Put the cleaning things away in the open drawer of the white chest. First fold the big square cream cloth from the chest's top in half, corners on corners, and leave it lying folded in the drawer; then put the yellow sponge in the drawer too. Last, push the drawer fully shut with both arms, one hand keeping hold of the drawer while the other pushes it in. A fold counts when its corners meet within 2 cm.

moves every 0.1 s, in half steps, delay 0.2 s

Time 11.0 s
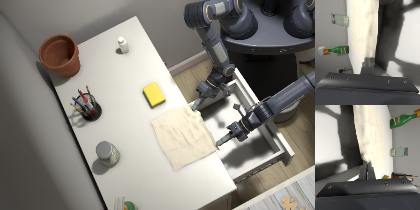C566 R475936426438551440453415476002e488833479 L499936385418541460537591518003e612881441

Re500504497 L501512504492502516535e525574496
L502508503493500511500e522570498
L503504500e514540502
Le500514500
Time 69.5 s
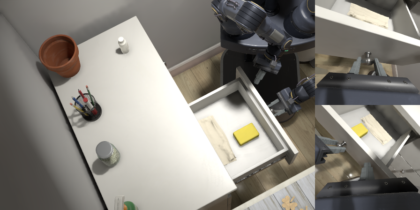C566 R545948458456577453410463525000e534834473 L560965430430570485457476587038e657871453

hold
R489498496 L497498502
R477500490 L493498501
R469500486498500501500 L479498493
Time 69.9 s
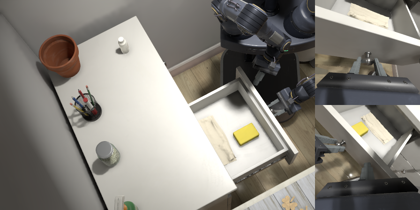C566 R545949458456577453410463524000e535836471 L560965430430570484457476587038e656871453

R461500483497500502500 L469498486
R450500476495500504500 L458498482
R442500472495500507500e463502491 L450498478
R432500469495500507500e457502491 L442498475
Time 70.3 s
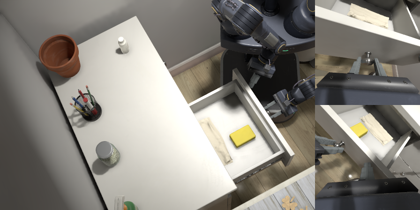C566 R538949455456576452410463524000e531835471 L555965427430570484457476587038e652871450

R426500464494500505500 L434498471
R421500461492500506500 L428498467
R415500460493500508500 L424498465e461548480
R415500460493500508500 L424498465e462554481
